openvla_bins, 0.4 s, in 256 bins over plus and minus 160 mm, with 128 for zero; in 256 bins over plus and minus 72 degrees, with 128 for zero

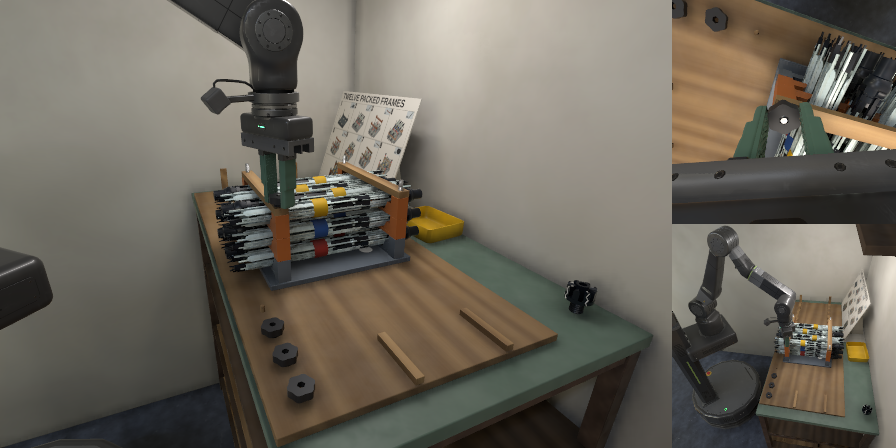R -87 -41 575, -1 93 38, -72 -26 64, 30. Base. Camera 343, 1 -93 -37

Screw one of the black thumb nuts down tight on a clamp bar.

128 128 128 128 129 128 92 128 128 128
